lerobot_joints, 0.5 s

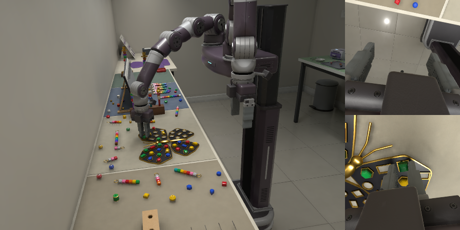R joints -35 90 5 44 0 42 -24, 485 114 31, -1 0 -100, 86 -51 0, 21. L joints 71 23 24 115 0 18 -72, 163 492 240, 0 0 -100, 0 -100 0, 94. Torso joints 858. Base. Camera 470 1239 599, -10 -91 -40, -99 14 -6
{"right_j1.pos": -35.3, "right_j2.pos": 89.6, "right_j3.pos": 4.5, "right_j4.pos": 44.2, "right_j5.pos": 0.1, "right_j6.pos": 41.9, "right_j7.pos": -24.3, "right_grip.pos": 22, "left_j1.pos": 71.4, "left_j2.pos": 22.6, "left_j3.pos": 23.8, "left_j4.pos": 115.3, "left_j5.pos": 0.2, "left_j6.pos": 18.4, "left_j7.pos": -71.6, "left_grip.pos": 100, "t1.pos": 858.5, "forward.pos": 0.0, "left.pos": 0.0, "turn_left.pos": 0.0}

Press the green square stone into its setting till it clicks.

{"right_j1.pos": -36.8, "right_j2.pos": 91.4, "right_j3.pos": 4.7, "right_j4.pos": 43.1, "right_j5.pos": 0.2, "right_j6.pos": 41.1, "right_j7.pos": -22.9, "right_grip.pos": 22, "left_j1.pos": 71.2, "left_j2.pos": 22.7, "left_j3.pos": 23.7, "left_j4.pos": 115.1, "left_j5.pos": 0.0, "left_j6.pos": 18.5, "left_j7.pos": -71.2, "left_grip.pos": 100, "t1.pos": 858.4, "forward.pos": 0.0, "left.pos": 0.0, "turn_left.pos": 0.0}
